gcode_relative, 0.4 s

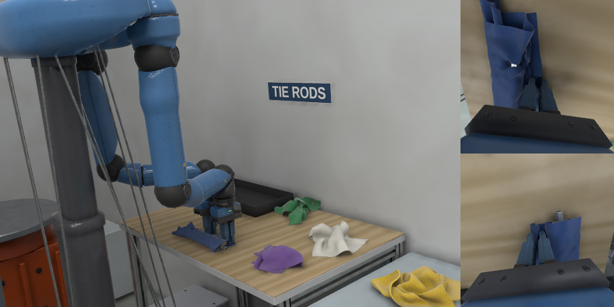R 353 -66 874, -1 0 -100, -100 2 1, 12. L 360 45 873, -3 -1 -100, 100 -2 -3, 12. Base. Camera -632 -1452 1544, 58 78 -22, 79 -61 -9

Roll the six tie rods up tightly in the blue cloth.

T1 G91 G1 X-3.5 Y0.5 Z0.0 A-0.2 B-0.3 C0.0 S5.1
T2 G91 G1 X-3.8 Y-0.1 Z0.0 A-0.1 B-0.1 C0.0 S4.4
